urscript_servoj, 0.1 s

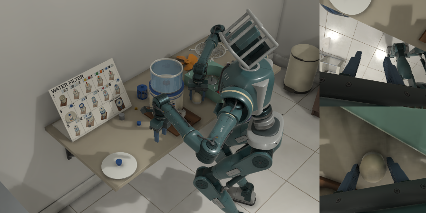R joints 87 46 -107 132 -105 77 -17, 309 -149 746, 0 0 -100, -97 -26 0, 62. L joints 102 87 -85 119 99 -104 18, 339 397 926, 1 -1 -100, -26 -97 0, 50. Torso joints 269. Base. Camera -133 1730 2297, 26 -72 -64, -94 -34 0
servoj([1.5122, 0.8078, -1.8673, 2.3030, -1.8341, 1.3450, -0.3029]) # right
rq_move(112) # right
servoj([1.7862, 1.5232, -1.4807, 2.0702, 1.7306, -1.8222, 0.3058]) # left
rq_move(140) # left
set_torso([0.269])
set_base([0.000, 0.000, 0.0000])

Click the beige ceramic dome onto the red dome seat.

servoj([1.4982, 0.8052, -1.8752, 2.2967, -1.8536, 1.3368, -0.3018]) # right
set_base([0.000, 0.000, 0.0001])
